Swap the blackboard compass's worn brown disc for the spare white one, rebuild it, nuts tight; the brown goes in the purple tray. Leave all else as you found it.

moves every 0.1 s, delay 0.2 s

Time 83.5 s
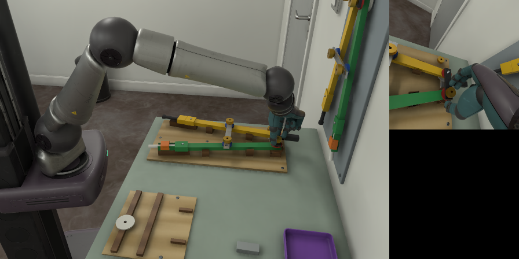C532 R559630445499600500565501576034t515522624i524571625m506572625r490540561l478540555e462553415

R500497502500556499500r500500502l501500502
R500497501499552499500r500500501
R500497501499550499500l500500502
R500497501499550499500
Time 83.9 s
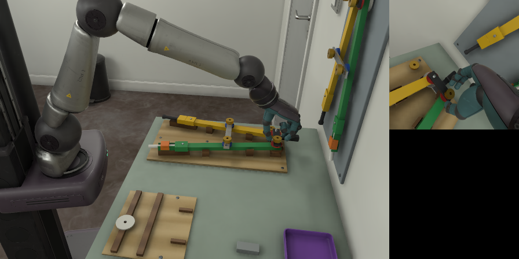C532 R559630446498600501599502515034t515522624i524571625m506571625r490540566l479539557e452543434

R499499502499554499500e504516572
R498500503498560500500l500500501
R498501503498565500500
R498502503498568500500t500503500i500496500m500496500
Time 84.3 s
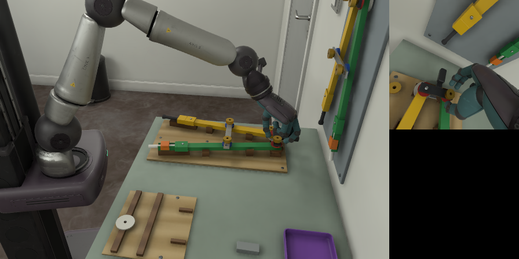C532 R559630446499600502589502455034t515522624i524571625m506571625r490540566l479539559e450544455

R499502500498566500500
R500501499498560501500t500503501i500496500m500496500
R500501499498542501500t500502501i500496500m500496500
Rt500503500i500496500m500496500
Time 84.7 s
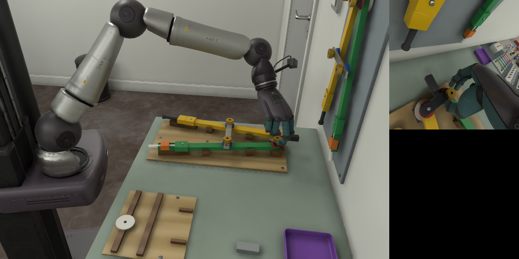C532 R559631447500600501532501405028t515524624i524568625m506568625r490540566l479539560e458557475

Rt500505500i500496500m500496500
Rt500505500i500496500m500495500
Ri500496500m500495500
Rt500499500i500495500m500501500
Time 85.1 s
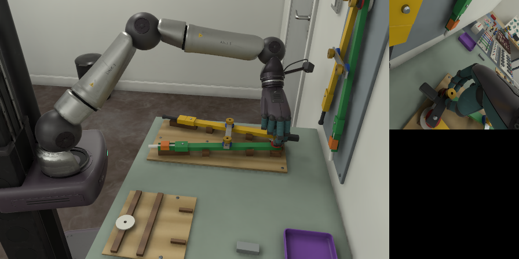C532 R559631446500600500505500400019t515529624i524563625m506563625r490540566l479539560e467566478

Rt500504499i499499500m500498499
R499500500501497500500t501511497i499497499m499495498r500501498l500500498
R499500501501482500500t501513496i499496498m499493497r500500497l501500497
R498500501501464500500i499495498
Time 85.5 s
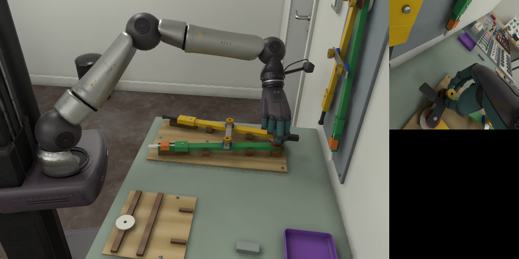C532 R559631446500600500505500400018t515529624i524562626m507563625r490540566l479539559e467567478

R498499501500449500500t500511497i499494498r500500497l501501497
R498497500500441499500t499512497i499492498m500493498r500500497
R499496499500438499500t499514496m500492497l500500498
R500495498500439499500t500516495i499491497m500491497r500500497l500500498
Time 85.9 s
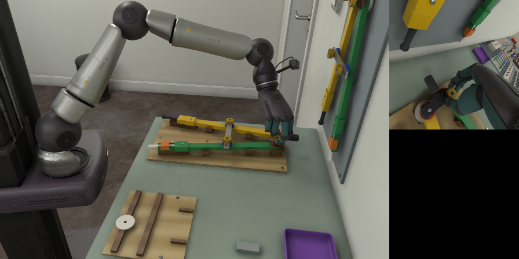C532 R559631447499600501545501411016t516531624i524562625m506562625r490540562l479540556e459559476

R500495498500444499500l500500498
R500495497500449499500t500516495i498492497r500501497l500501498
R500496497500453499500l500501498
R500496497501455499500
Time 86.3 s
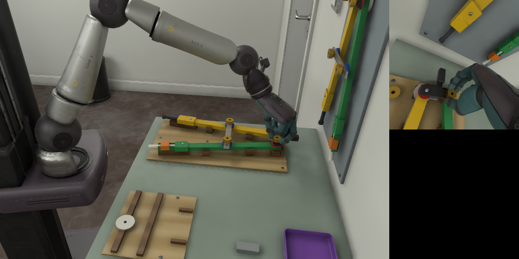C532 R559631447498600500595502468015t516531624i524561625m506562625r490540559l479540553e451544455

R500496498501456499500r499501499l500501499
R500496498501456499500
R499496497501453498500
R499497496502449499500t499516495r500501499
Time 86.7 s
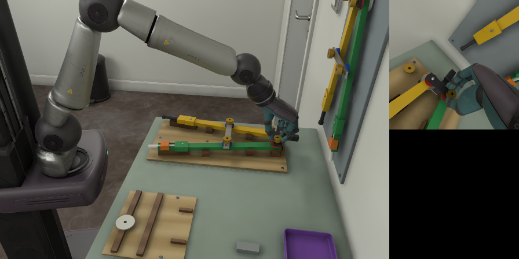C532 R559631446498600499599502513015t516531624i523561625m506562625r490541557l478541551e451543441

R499499495502444499500
R499500495502440499500
R499501496502437499500
R499501497502436500500t499512496i499494498m500493497
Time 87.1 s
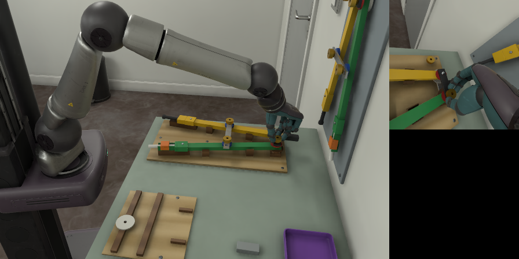C532 R559631446499600499574501567015t516531624i523561625m506562625r490542556l478541551e457547422

R499501498501438500500t500504499i500498499m500498499
R499500498501447500500t500499500i500501500m500501500
R498500497501481501500t500497500i500503500m500503500
R498499496500519501500t499495500i500505500m500505500
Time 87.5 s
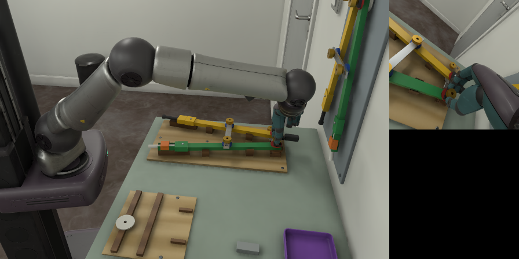C532 R559631446501600500510500600017t516531624i524562625m506562625r490542556l478541551e471562412

R498498496500549501500t499491500i500509500m500509500r500500503l500499502
R498496497500563500500t499494500i500509500m500509500r500499504l501498505
R500495499500568500500i500505500m500505500r500500505l500499504
R500494501500570500500i500501500m501500500r500499504
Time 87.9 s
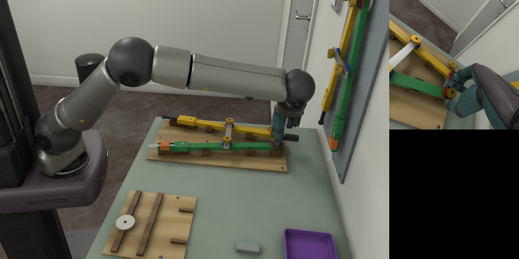C532 R559631445500600500530500596031t516524624i524570625m506570626r490542558l478541552e470562411

R501495502500566499500i500498500r500500503l500500502
R501496502500561499500m500499500
R500496501500555499500r500500502
R500497501500551499500r500500502l500500502
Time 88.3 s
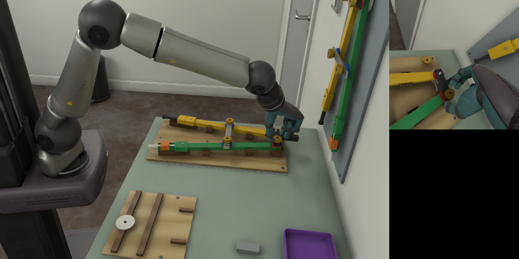C532 R559630446498600500589501546035t515522624i524572625m507572626r490541563l478540556e456546423

R499497501499550499500
R499498501499551500500r500499501
R499499502498555500500r500499501l501500501
R498500502498560500500
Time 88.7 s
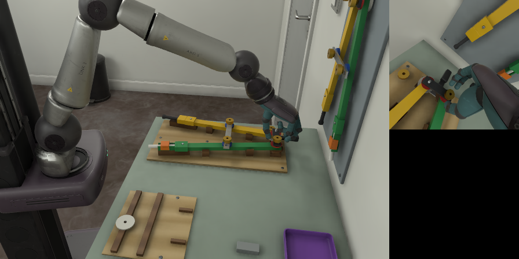C532 R559630446499600502598502478034t515522624i524571625m506572626r490541565l478540559e450543449

R498502503498565500500
R498503502498568500500t500504500i500495500m500495500l500499501
R500502500498567500500
R501501499498560500500t500504500i500495500m500495500
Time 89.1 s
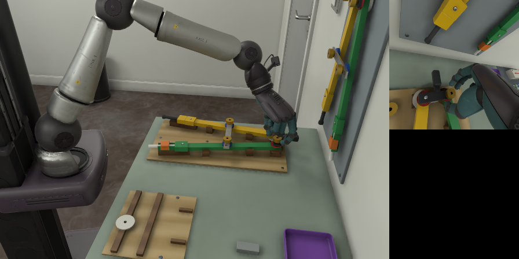C532 R558630447499600502558502418033t515523624i524570625m506571626r490540566l479539559e455552470

R500500499498542501500t500504500i500495500m500494500
Ri500495500m500495500
Rt499504500i500495500m500494500
Rt499504500i500495500m500499499
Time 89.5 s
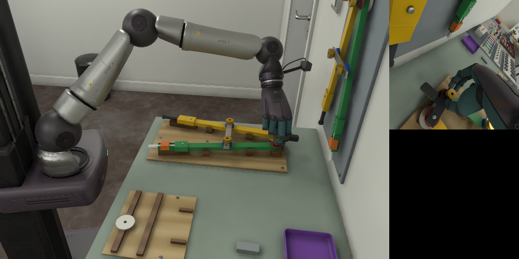C532 R559631446500600500508500400022t516527624i524564625m506564626r490540566l478539560e465564476

Rt499500500i500499500m500498499
Rt501506499i499497499m500496498l501500499
Rt501512496i498494497m500492497r500500497l501500497
hold
R499500499i499493498r500500497l501500497
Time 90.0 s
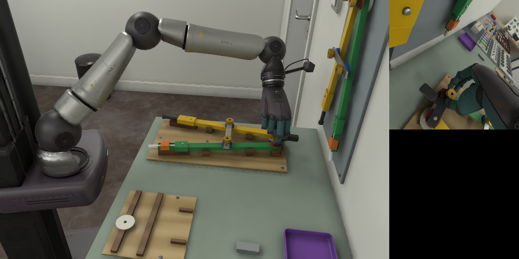C532 R559631446500600500505500400017t515530624i524561626m506562625r490540566l479539560e467566477

R499500499r500500497l501501497
hold
Rr500500497l500500498
Rr500500497l500500498
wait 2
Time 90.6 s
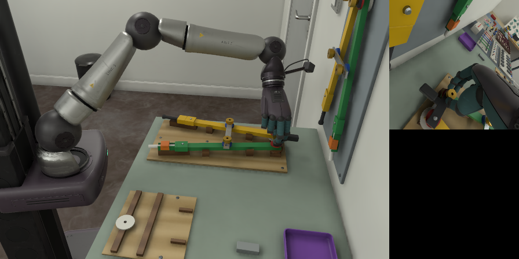C532 R559631446500600500505500400016t516530624i524561625m507562625r490540560l479539554e467566477

R498500500500482500500r500501498l500501498
R497501501501463500500
R497499501501447499500t500512497m499493498
R498498501501440499500t500514497i499493498m499492498r499501499l500501499
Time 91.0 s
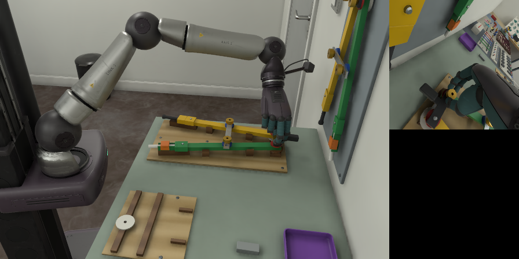C532 R559631446499600500515500401016t516530624i524560625m507561625r490541558l479540552e463562476

R499497500500438499500t500516495i499491497m499492497
R499496498500439499500m500491497r499502499
R500496498500444499500t500516495i498491497l500501500
R500496497500448499500
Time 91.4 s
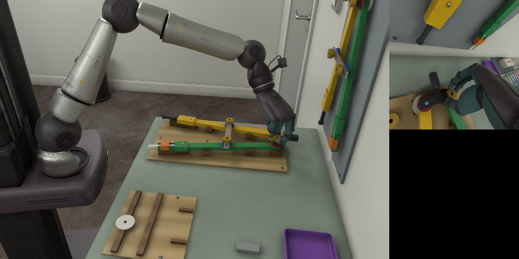C532 R559631447499600501574501433015t516531624i524561625m506561626r490542556l478541551e452548464

R500497497500452499500
R500497497500455499500
R499497498501456498500
R499497498501455499500
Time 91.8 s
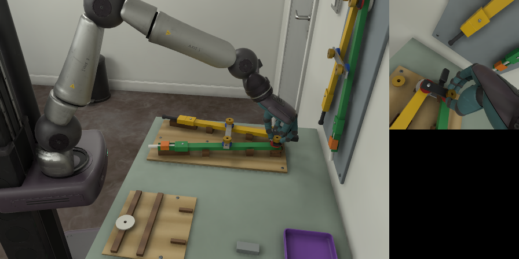C532 R559631447498600500598502481015t516530624i524560625m506561626r490543556l478542551e451543449

R499497497501453499500
R499498496501449499500
R499499495502444499500
R499500495502440499500
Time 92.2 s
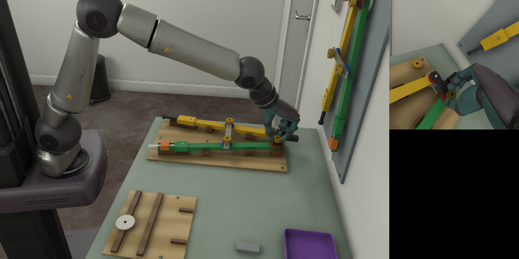C532 R559631446499600499592502540015t516530624i524560625m506561626r490543556l478542551e455545425

R499501495502437499500
R499502496501436500500t499512496i499494498m500493497
R499502497501438500500t500504499i500498499m500498499
R499501497501448500500t500499500i500501500m500501500
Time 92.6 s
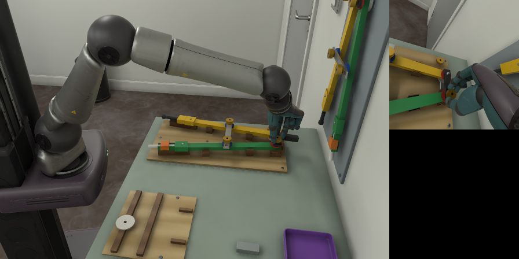C532 R558631446500600499552501585015t516531624i524560625m506561626r490543556l478542551e463554414

R499501497501481500500t500497500i500503500m500503500
R499500496500519501500t500495500i500504500m500505500
R498498496500549501500t499491500i499510499m500511499r500498504l501498503
R498496497500563500500t499495500i499510499m500510499r500499504l500499503
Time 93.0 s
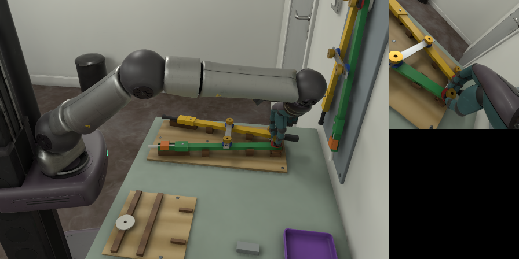C532 R559631446500600500499500600021t516528624i524564626m506564626r490543556l478542551e474566410

R499495499500568500500i499507500m500506499r500498507l500499504
R501494501500569500500i500501500m499500500l500499502
R501494502500566499500m500498500r500500503l501498504
R501495502500561499500i501498500r500500502
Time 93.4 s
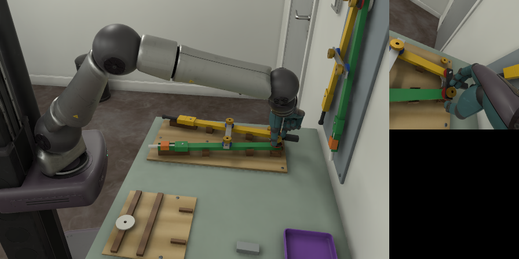C532 R558631445499600500557501582036t516522624i523573625m507574625r490541560l478541554e462554413

R500496502500555498500r500500502l501499503
R500497501499551499500
R500497501499550499500r500500502l500500502
R500497501499550499500r500500501
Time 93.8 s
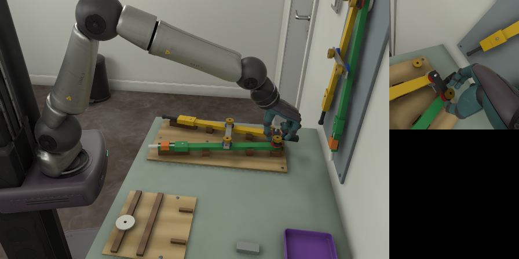C532 R559630446498600501597501523035t515522624i524572625m507572625r490540565l479539558e452543432

R499498502499555499500e504515572
R498500503498560500500
R498501504498565500500
R498502503498568500500t500504500i500496500m500496500
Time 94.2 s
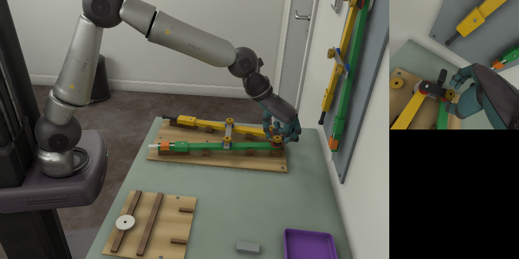C532 R559630446499600502593502463034t515522624i524572625m507572625r490540566l478539560e450544454

R500502501498567500500
R501501499498561500500i500496500m500496500
R500500499498542501500t499503500i500496500m500496500
Rt499503500i500496500m500496500
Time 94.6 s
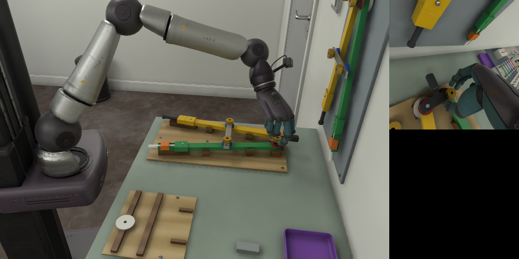C532 R558631447500600502541501409029t516525624i524569625m507569625r490540566l478539560e458557474

R498500500t500503500i500496500m500496500
Rt500503500i500496500m500496500
Rt500504500i500496500m500496500
Rt500501500i500501500m500496500
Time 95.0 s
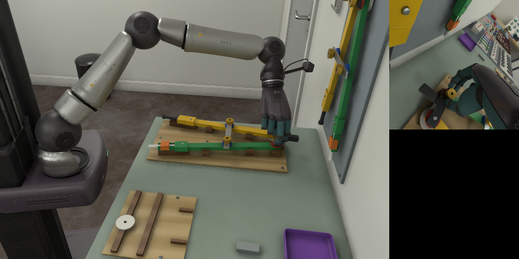C532 R559631446500600500505500400021t515528624i524564625m507564625r490540566l478539560e466565477

R499500500501490500500t500503499i499499499m500499499l501500499
R498501502501473500500t501510497i499495498m499497498r500500497l501501498
R498500502501455500500t501511497m499496498l501500497
R498498501500444500500i499494499r500500497l501500497
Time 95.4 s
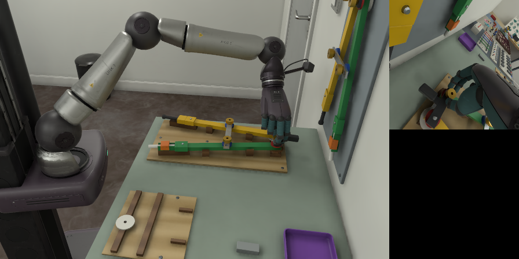C532 R559631446500600500507500400018t515529624i524563625m507562625r490540566l478539560e466565477

R499496499500439499500t501510497i499493498m500495498r500500497l501500497
R500495499500438499500t501512497i498492498m500494498r500500497
R500495498500441499500t501514496i498491498r500500497l500500498
R500496498500446499500t500514496r500500497l500500498
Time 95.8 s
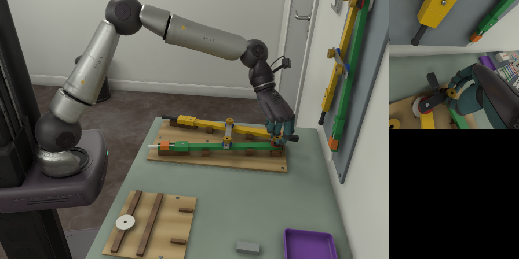C532 R558631447499600501568501427016t516531624i524563625m506562624r490540562l479539556e453549466

R500496498500451498500t500515495i499490497m500493497l500500498
R500496498501455499500r500501497l500501498
R500496498501456499500
R500497498501456499500
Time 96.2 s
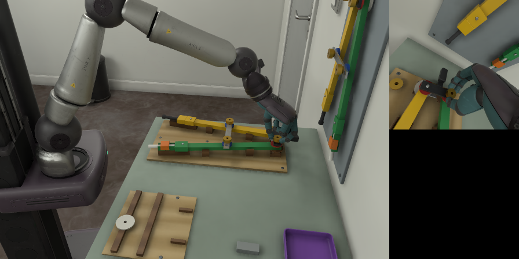C532 R559631446499600500597501475016t515531624i523563626m506561625r490540559l479539553e450544452

R500497498501455499500m500494498r500501499l500501499
R499497497501452499500
R499498496501447499500
R498500496501442499500t500515495r500501499l500501499
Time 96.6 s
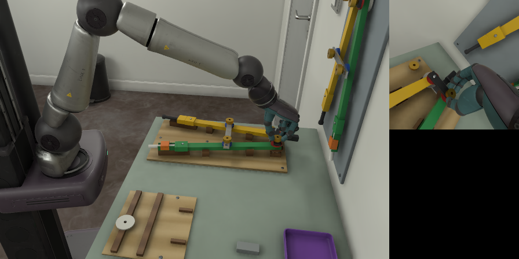C532 R559631446499600499594501533015t515531624i524562625m506561625r490541557l478541552e454545428

R498501496502438500500
R498502497502436500500
R498502498501437501500t500507498i499495499m500497499
R499501499501440501500t500499500i500499500m500499500l500499501
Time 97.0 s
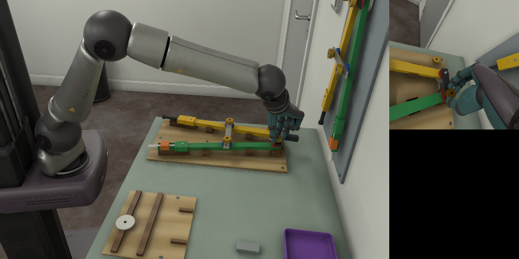C532 R559631446500600499552501585015t515532624i524563625m506561625r490542556l478542551e465556412

R498501498500463501500t500498500i500502500m500502500
R498501497500500501500t500496500i500504500m500504500
R497500496500535501500t500492500i500508499m500510500r500499502l501500501
R497497497500557501500t500493500i499508499m500510500r500497503l501499504
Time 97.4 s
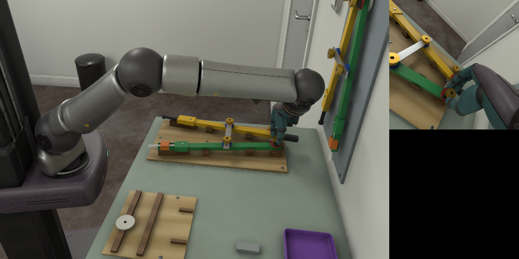C532 R559631446501600501497499600018t516530624i524564626m506562625r490542556l478541551e476568411

R499496499500567501500i499505500m500508500r500498506l501499503
R500495501500571500500i500501500m500502500r500499504l501499505
R500495502500569500500i500499500m500499500r500500503
R500496502500564499500r500500502l500499504
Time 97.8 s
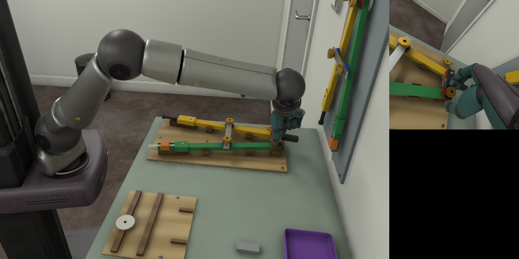C532 R559630445499600500547501588035t515523624i523573625m506573625r490540560l478540554e464556412

R500496501500559499500i500499500r500500502l500500502
R500497501500554499500r500500502l500500502
R500497501500551499500r500500502
R500497501499550499500r500500502
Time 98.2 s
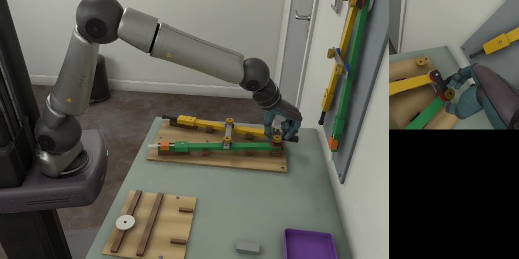C532 R559630446498600500597502523034t515522624i524572625m506572625r490540564l479539559e452543435

R499498501499553499500
R498499502499558499500
R498501502498563499500
R498502502498568499500
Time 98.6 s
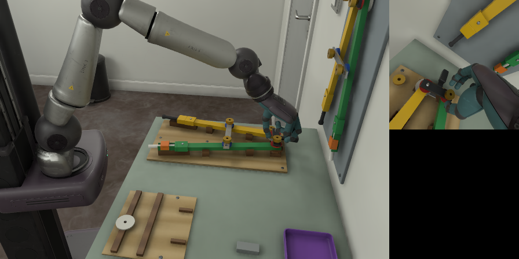C532 R559630446498600502593502464034t515522624i524571625m506572625r490540566l479539560e451545456

R499502501498568499500t500504500i500496500m500495500
R500501499498566500500
R500500499498552500500i500496500m500495500
R500500499499532500500t500503500i500496500m500495500
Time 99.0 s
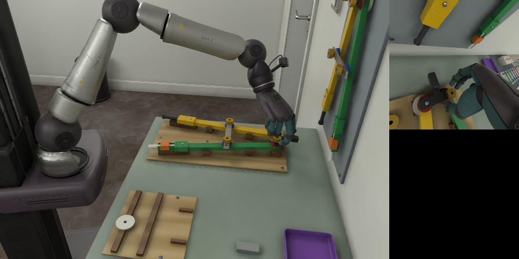C532 R558631447500600501541501409030t515524624i524569625m506569625r490540566l479539560e460558474

Ri500496500m500495500
Rt499503500i500496500m500495500
Rt499503501i500496500m500501500
Ri500495500
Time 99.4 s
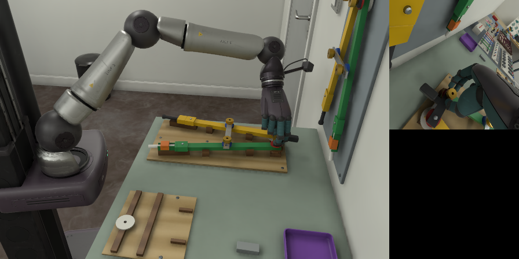C532 R559631446500600500505500400022t516527624i524564625m506564626r490540566l479539560e466565476

R499500500500497500500t500504500i500497500
R499500500500482500500t501503499i500499499m500498499
R498500501500464500500t501507498i499497499m500495499r500500499l500500499
R497498500500449500500t501507498i499496499m500494499r500500497l501500497
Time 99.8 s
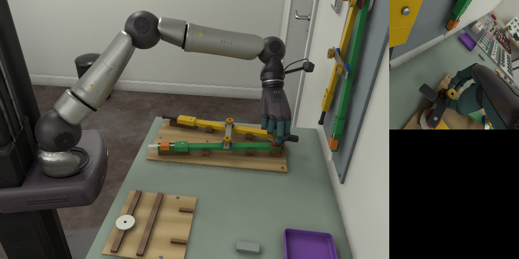C532 R559631446500600500506500400019t515529625i524562626m506565626r490540566l479539560e466565476

R498497500500441500500t500509498i499495499m500495499
R499496499500439500500t499510497i499494498m500494498r500500497
R500495498500440499500t499511496i499493497m500494497r500500497l500500498
R500495497500444499500t499513496m500493497l500500498
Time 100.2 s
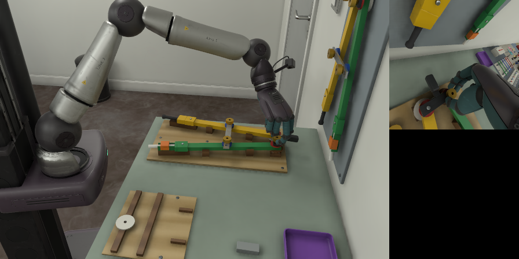C532 R559631447499600501561501421016t517531624i524562626m506563626r490540563l479539557e454550467

R500495497500448498500t499515495i499493498m500493497r500500497l500500498
R500496497500452498500t499516495r500500497l501501498
R500496498501455499500l500501498
R500496498501456499500i498493498r500501498l500501498
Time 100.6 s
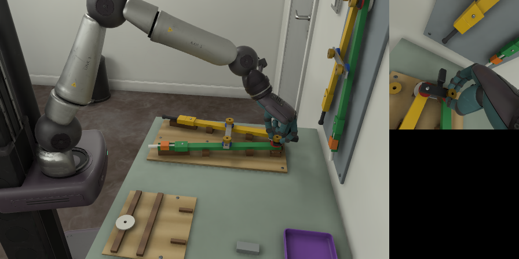C532 R559631446498600500597501475015t516531624i524561625m506563625r491540560l479539555e450543448

R500496497501455499500
R500497497501452499500
R500497496501449499500t498515495i499492497m499492497r499501499l500501498
R499499495502444499500
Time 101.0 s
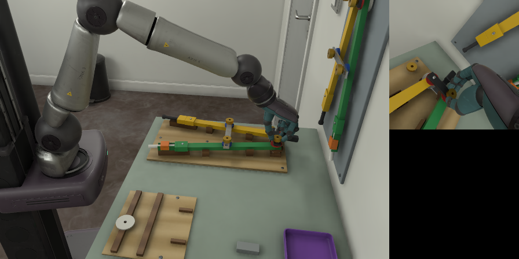C532 R559631446499600499598502520015t516532624i523561625m506563625r491540558l479541553e452543434

R499500495502440499500
R499500495502437500500r500501499
R499500496502437500500t499511496i499494498m500494497
R499500498502439500500t500504499i500498499m500498499
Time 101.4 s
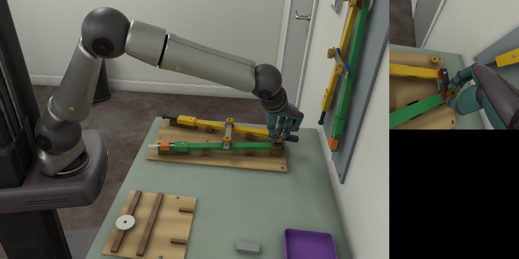C532 R559631446500600499567501575015t516532624i524561625m506563625r490541557l478542551e460551416

R499500498501448500500t500499500i500501500m500501500r500499501
R499500498501481501500t500497500i500503500m500503500
R499499497500519501500t499495500i500505500m500505500
R498497496500549501500t499491500i499509500m500508500r500499504l501498502
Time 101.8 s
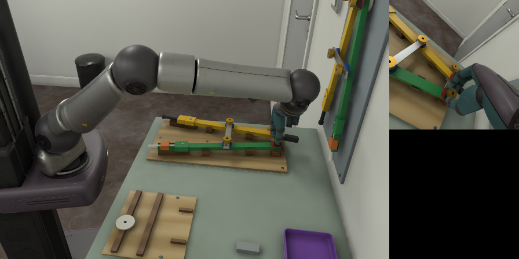C532 R559631446501600500497500600018t516531624i524563625m505564625r490541557l478542551e476569410

R498496497500563500500t499493500i499509500m501505500l500498505
R499495499500568500500i499505500r500500507l500499504
R500495501500569500500i500501500r500500505l500499506
R501495502500566499500i500498500r500501503
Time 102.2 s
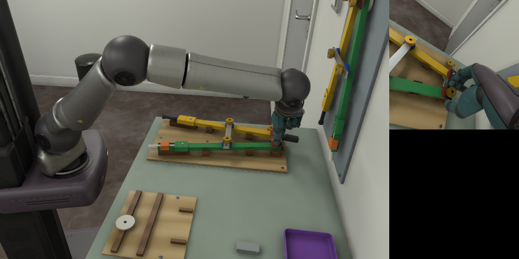C532 R559630445499600500548501588034t515523624i523572625m506571625r490540560l478540554e462554413

R501496502500562499500r500500502
R500496502500556499500
R500497501500552499500l500500501
R500497501499550499500
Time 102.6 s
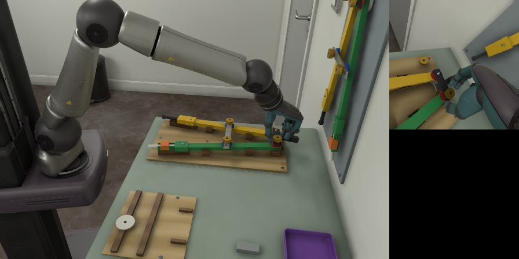C532 R559630446498600500592502538034t515522624i523571625m506571625r490540565l479539559e454545426

R500497501499550499500
R499498502499555499500
R498500503498560499500
R498502503498565500500
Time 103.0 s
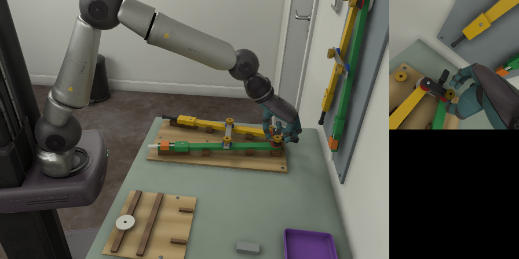C532 R559630446499600501598502479034t515522624i523571625m506571625r490540566l478539559e450543447

R499502503498568500500t500504501i500496500m500495500
R500501500498567500500
R501501499498561500500i500496500m500495500
R500500499498542501500t500505500i500496500m500495500
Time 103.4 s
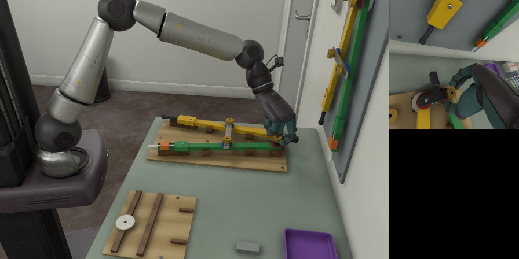C532 R558630446499600502558502419033t515523624i523570625m506570625r490540566l478539560e455552468

R499500500499522501500t500506500i500496500m500495500
Rt500506500i500496500m500495500
Rt500503500i500496500m500495500
Rt500500499i500496500m500499499
